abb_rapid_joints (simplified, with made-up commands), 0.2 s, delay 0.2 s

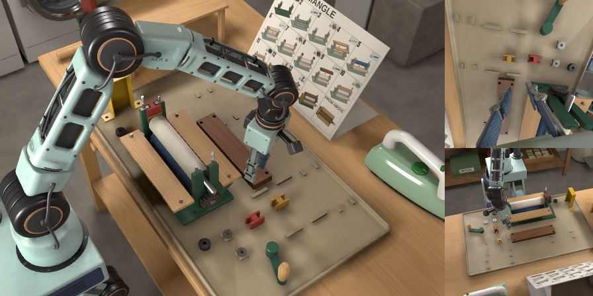R joints 2 30 -13 97 15 59 45, 514 -73 126, -4 12 -99, -93 -38 -1, 38. Torso joints 368. Base. Camera -9 -695 1112, 37 55 -75, 83 -56 0
MoveAbsJ [2.2,29.5,-13.2,97.0,14.8,59.2,45.5], v10, fine, tool0;
g_MoveTo 38.2;
Set_torso [368.1];
Set_base [0.0,0.0,0.0];

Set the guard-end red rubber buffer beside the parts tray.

MoveAbsJ [-5.0,21.5,-9.5,103.2,9.0,59.9,41.5], v300, fine, tool0;
Set_base [-0.1,0.1,0.0];
